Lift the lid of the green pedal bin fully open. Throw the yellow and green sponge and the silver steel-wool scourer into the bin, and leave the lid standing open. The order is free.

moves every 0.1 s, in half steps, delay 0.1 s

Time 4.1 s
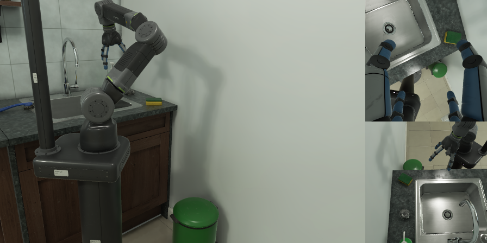C519 R419547615512596527590502455150t500414647i586500647m500586647r414500647e472515535

hold
Rt500508503i496500502m500496502r504500502
Rt500537510i481501507m500481507r519501507
Rt500569507i458503510m499458510r542502510
Rt500591489i447504507m499447508r553503507
Rt500578476i451503502m499451502r549502502
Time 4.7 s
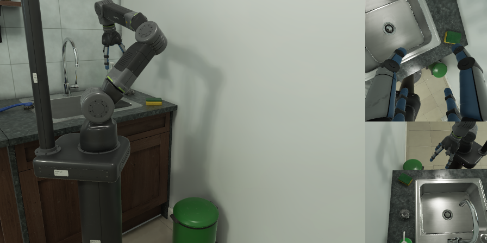C519 R419547615512596527589502455081t500464657i561502655m500561655r439501655e472515535

Rt500546478i469502499m500469499r531501499
Ri494501500m500489499r506500500
Rt500506495i497500499m500501500r503500499
Rt500499501i495498491m500489491r506499492
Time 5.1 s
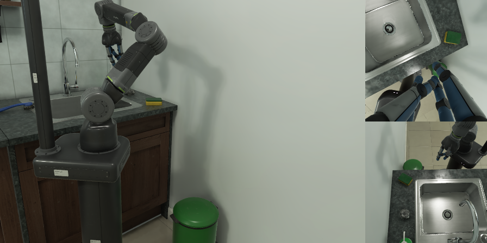C519 R419547615512596527589502455000t500521637i526504656m499529657r474503656e472515535

Rt500488507i492497474m501489473r508498473
Rt500483508i499496458m501491457r503498459
Rt500480510i506497463m501498459r495498462
Rt500483508m501495471r491499478
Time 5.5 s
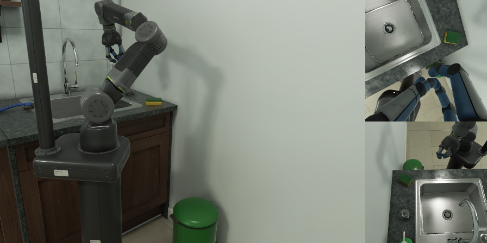C519 R419547615512596527589502455000t500514640i516501624m499526633r485501624e472515535

Rt500492503i504500492m500502487
Rt500496501i503500497m500503495r496500497
hold
Rt500499501i501500499m500500498
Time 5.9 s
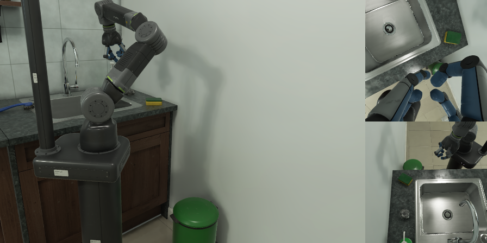C519 R419547615512596527589502455006t500501646i522500609m500523610r478500609e472515535

R502500501
R504498500503500499500
R507496499504502497500
R510492499506502497500e498490478
R513492498506504497500e497486473
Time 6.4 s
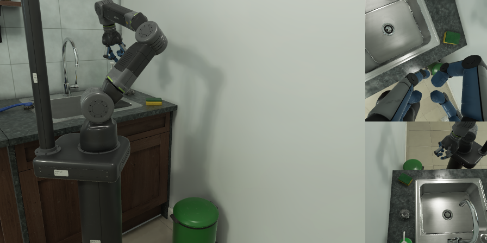C519 R420547615513595529589502455007t500500647i523500608m500523608r477500608e472514533

R515490497509504496500e496484466
R517488498512504495500e495484463
R520488497513504493500e494482458
R523488496514504492500e490480456
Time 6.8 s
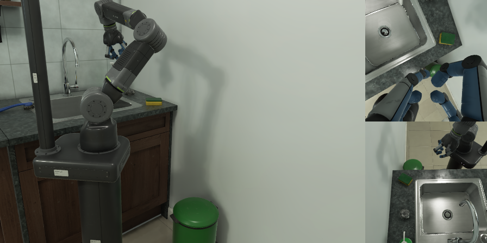C519 R423545615516593533588502453007t500500647i523500608m500523608r477500608e471512529

R524490497512504491500e486478451
R526490498513506489500e482476449
R527492497514506487500e477476446
R529494498515506485500e474474444
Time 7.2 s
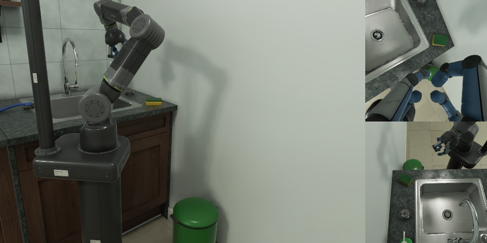C519 R427543615523589540587500450007t500500647i523500608m500523608r477500608e468508519

R529498498513506484500e469474444
R530504499511506483500e464474446
R532508500510506483500e457474449
R535514499509504480500e454474451
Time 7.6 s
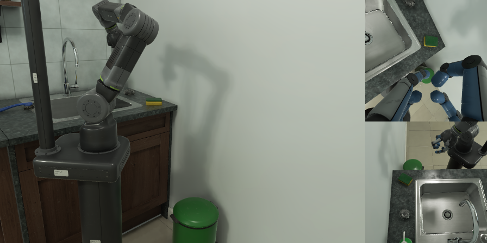C519 R433543614532583545585496447007t500500647i523500608m500523608r477500608e463503510

R535522499507504479500e447474455
R537528500505504478500e444476460
R540536502503506479500e441476467
R543544501498504478500e437478474
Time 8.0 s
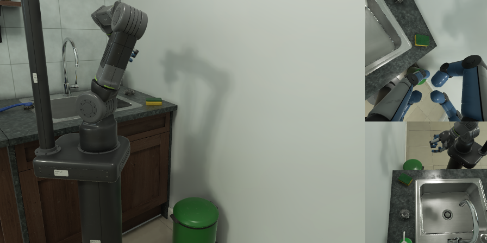C519 R438546614542578547583488445007t500500647i523500608m500523608r477500608e456500505

R546552500496504479500e435480482
R549560498493504480500e435482489
R552566497492504482500e437484497
R555574492489504483500e438486504
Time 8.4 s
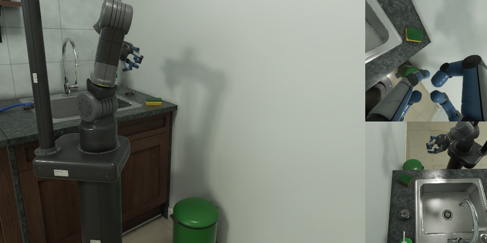C519 R446555614552573544580477444007t500500647i523500608m500523608r477500608e446497501

R559580489486504483500e440488513
R562586484484506487500e444490519
R563592478483506490500e449492526
R563594473482506492500e455494532
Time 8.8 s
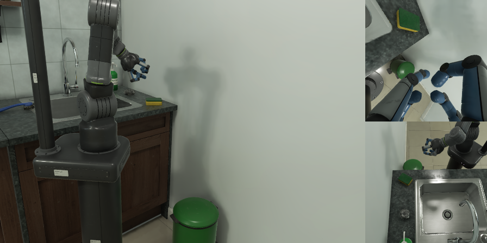C519 R456568612560571537575466444007t500500647i523500608m500523608r477500608e435494503

R562596466479504493500e462496536
R561598461480504496500e467498539
R557598454478506499500e473500540
R555596450478506502500e478502543
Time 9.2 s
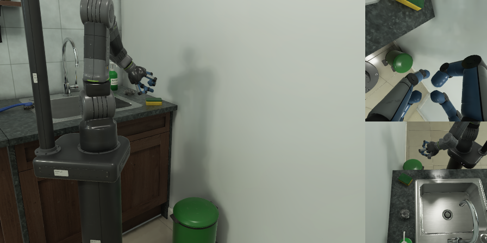C519 R468586605563573525572456447007t500500647i523500608m500523608r477500608e427494511

R550594448479506504500
R546590446481506505500
R541586443483506506500
R537582441483506506500
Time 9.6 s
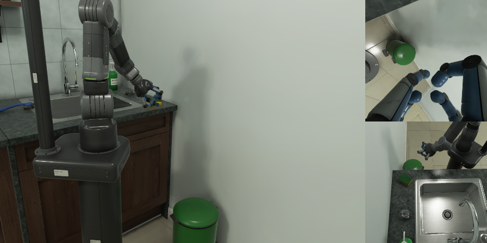C519 R474600597562577515572452449007t500500647i523500608m500523608r477500608e426494516

R531576440484506507500
R525570443484506507500e507506533
R519562444486506508500
R516556450488506509500
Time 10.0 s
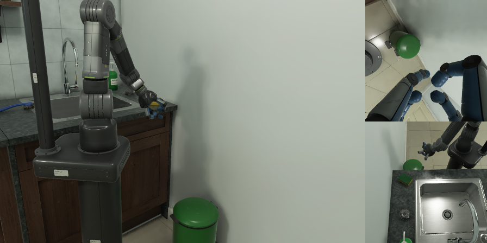C519 R479612587559580507572451451007t500500647i523500608m500523608r477500608e425495522

R513552452488506509500
R510542462491504509500
R508536465493504508500
R504528472494502506500
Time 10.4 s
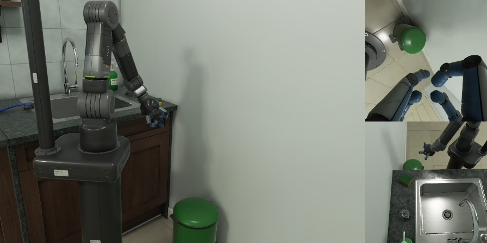C519 R481621579555584499573451452007t500500647i523500608m500523608r477500608e427496528

R503520479495502504500
R502512488
R501506494e509500500
hold
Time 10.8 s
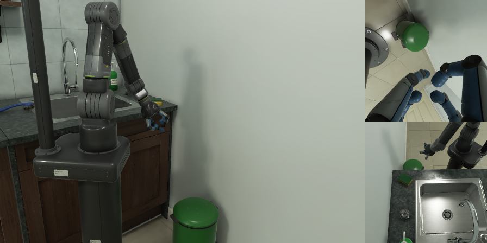C519 R482624576553584497573452452007t500500647i523500608m500523608r477500608e427496529

hold
R500500500
hold
hold
R502530497496494500500
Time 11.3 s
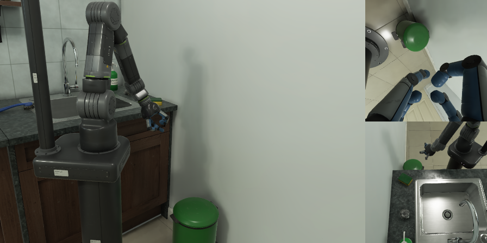C519 R482624576553585497573452452007t500500647i523500608m500523608r477500608e428496529

R505564491490488497500
R508602486484480496500
R509624480481476494500
R511636476481472494500
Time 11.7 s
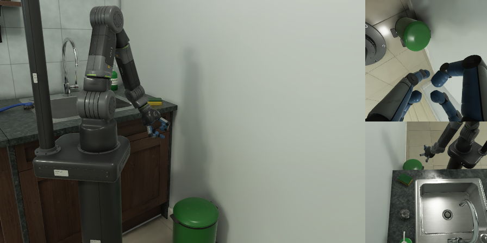C519 R483638574556583496576447463007t500500647i523500608m500523608r477500608e429502544

R510642474481470497500
R509642471483470497500
R509642468484470500500
R508642465487468499500
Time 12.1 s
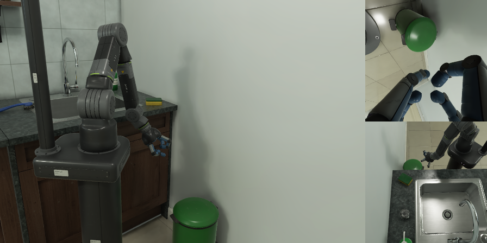C519 R485661570558581496579442482007t500500647i523500608m500523608r477500608e429521569

R509642464489468503500
R507642463491466504500
R508640461494466506500
R505640457497466505500
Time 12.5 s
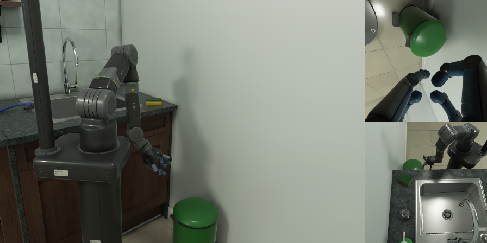C519 R487684563558582501582442501007t500500647i523500608m500523608r477500608e440544582

R505640455499466506500
R506638453501466507500
R507632451502466505500
R506614456503470506500
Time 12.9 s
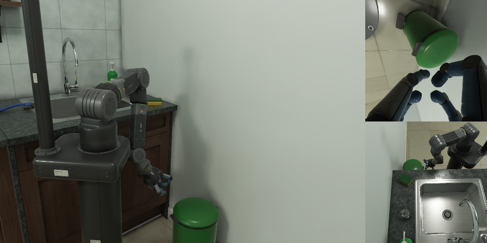C519 R488705557555583510582444515007t500500647i523500608m500523608r477500608e449564585

R504590463504476505500
R502556476
R500528488502492501500
hold
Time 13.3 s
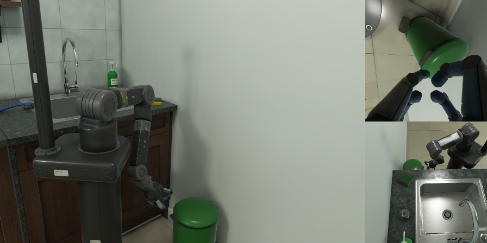C519 R488719552551584518580446524007t500500647i523500608m500523608r477500608e456585583

R501502498
hold
hold
hold
R504530500501498498500
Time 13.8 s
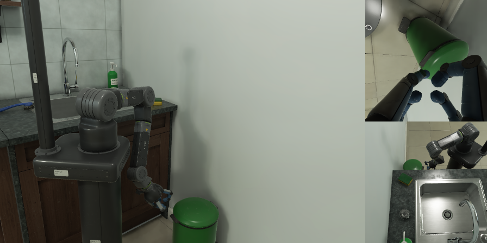C519 R488719551551584519580446525007t500500647i523500608m500523608r477500608e456586582

R512562500499494497500
R517600498498490495500
R522618498499488493500
R522612501499490493500
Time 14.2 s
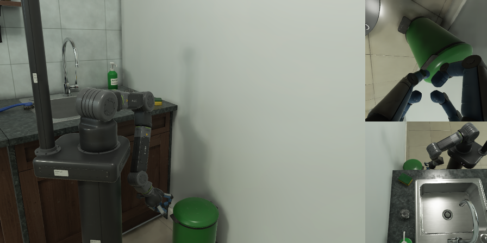C519 R490727551552583520579445527007t500500647i523500608m500523608r477500608e456594581

R527592506500492496500
R532560513
R537534520
R538510521498498499500
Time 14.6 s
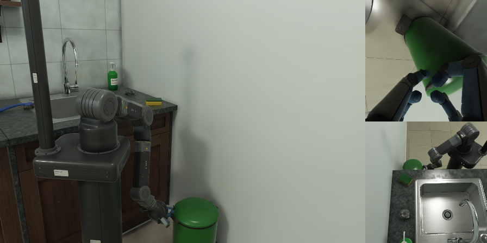C519 R494744552553582522576442531007t500500647i523500608m500523608r477500608e455609576

R535494519
R524480515
R513464510500496500500
R509444505497490496500
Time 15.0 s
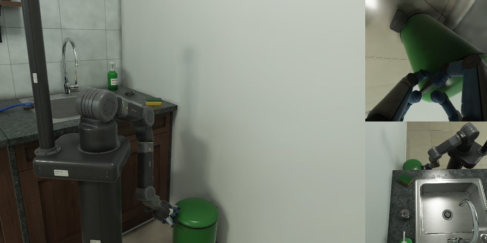C519 R500744555553581522575442532007t500500647i523500608m500523608r477500608e457608575

R510424503496482495500
R516400509492474493500
R524382511491470491500
R533370518490466490500t500502499
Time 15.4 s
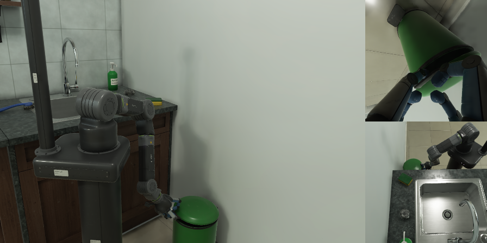C519 R502730557553581526570441541008t500499647i523500608m500523608r477500608e456596580

R541368521491466488500
R552370529491464488500t500503498
R561374534489464487500
R572382540489462487500t500503498e486414508
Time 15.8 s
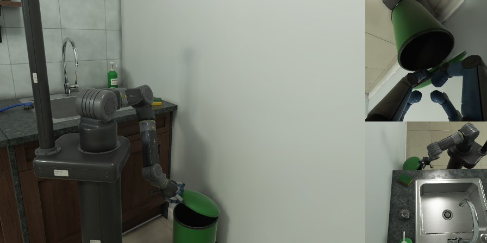C519 R509709560552579532556440557008t500499647i523500608m500523608r477500608e454580584

R580388545490462485500
R590398548490464485500
R597408552491464483500t500503499
R598422554491466483500
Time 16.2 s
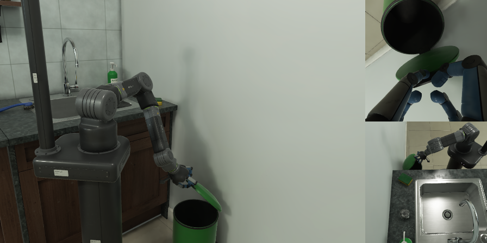C519 R521693567551578537540440570007t500500647i523500608m500523608r477500608e453570584

R597436552491468483500e514478492
R587452549492472486500e516490493
R577464543493476487500t500501499e517500494
R563474535494482490500e517504494
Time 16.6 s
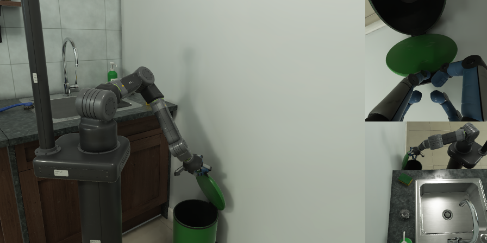C519 R538680576550575543519442579005t500502646i523500608m500523608r477500608e456565582

R552482529496484491500t500499500
R547486526498488492500
R544490524497488494500
R545490523497488494500
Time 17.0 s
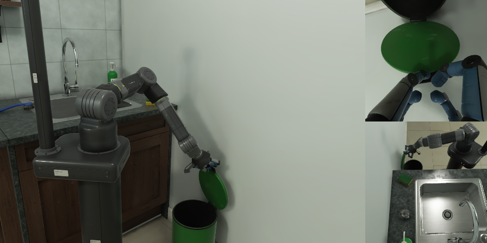C519 R547677581550574546508444582006t500501646i523500608m500523608r477500608e459566581

R541492521497490494500
R530492516498492495500
R514492508t500500501
R488484493t500501500
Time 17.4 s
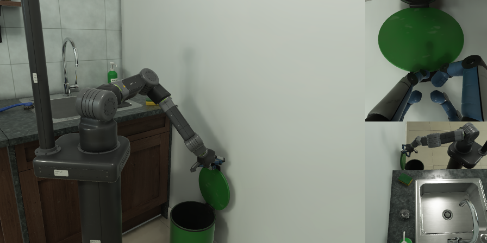C519 R552676584549573547502445584007t500500647i523500608m500523608r477500608e461567581

R463472480
R448468471e464470512
R447468468t500499500
R462478479t500499500
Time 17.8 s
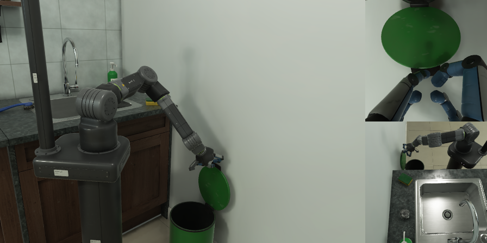C519 R547672581549573547501445583006t500501647i523500608m500523608r477500608e456562582

R479488488
hold
hold
hold
